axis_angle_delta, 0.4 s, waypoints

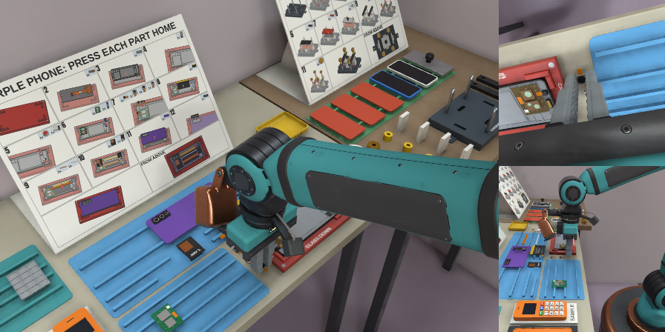R 466 -127 17, 0 -1 -100, 36 93 -1, 11. Camera 264 336 702, 32 -66 -68, -90 -44 0

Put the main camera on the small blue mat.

position: -0.1 0.4 -1.3; rotation: 0.99 -0.10 -0.12 0.3; gripper: 0.8
